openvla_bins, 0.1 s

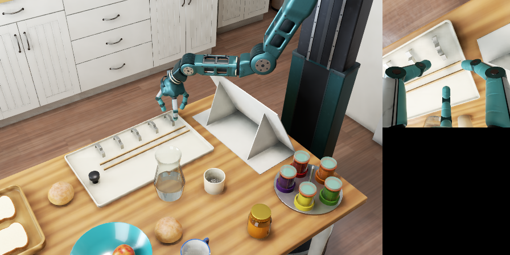R -71 -69 1720, 1 76 65, 94 22 -27, 67, tips 0 -42 153, 36 21 152, -37 21 153. Base. Camera 1155, 0 -76 -65

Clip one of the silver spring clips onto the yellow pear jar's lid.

123 127 134 129 131 131 115 128 128 128 128 128 128 128 128 128 128 128 128
